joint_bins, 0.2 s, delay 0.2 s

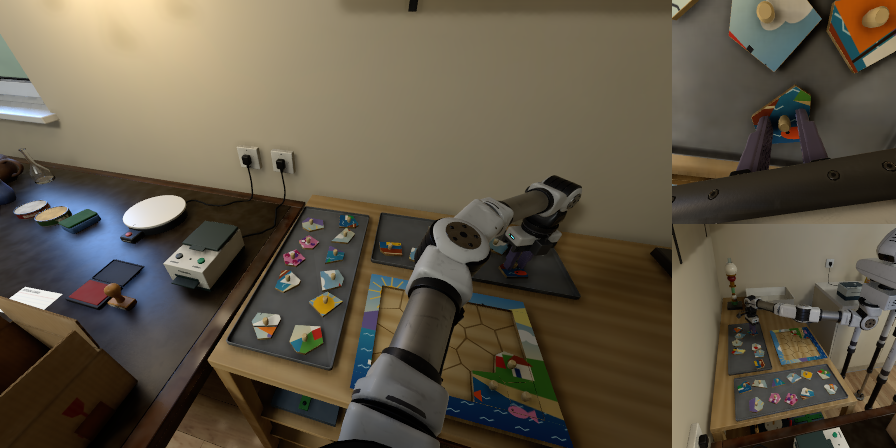R joints 12 95 100 41 79 87 -71, 832 -373 25, 0 0 -100, 32 -95 0, 27. Torso joints 557. Base. Camera 255 15 561, 77 14 -62, 18 -98 0

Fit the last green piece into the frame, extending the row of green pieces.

128 128 128 128 128 128 128 0 128 128 128 128
